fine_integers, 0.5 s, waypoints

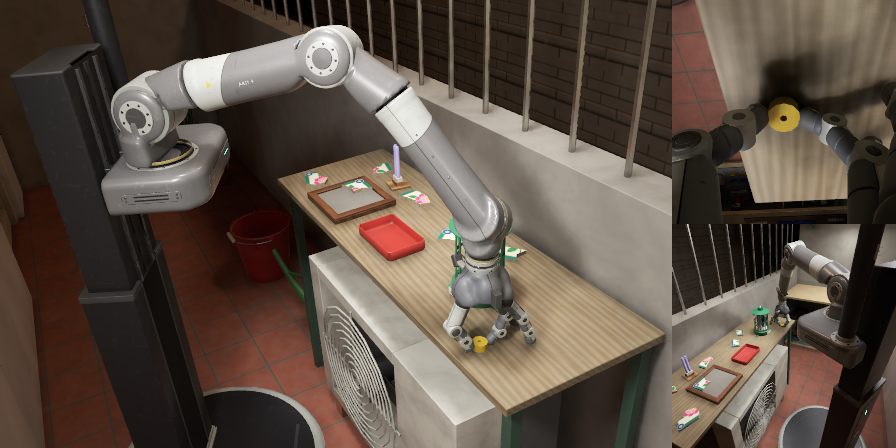R 682 -193 23, 0 -1 -100, 94 34 -1, 26, tips 0 -26 175, 30 96 176, 0 23 177, -30 95 177. Base. Camera 517 -1191 883, -8 86 -50, 99 4 -10
68162,-19252,2296,18054,25709,-105,2616,0,-2617,17524,3034,9564,17586,0,2329,17746,-3034,9463,17651,0,0,0

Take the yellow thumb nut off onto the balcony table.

68189,-19243,2299,18011,25707,-87,3500,0,-3110,17540,3034,9530,17601,0,2830,17785,-3034,9503,17645,-18,0,-1
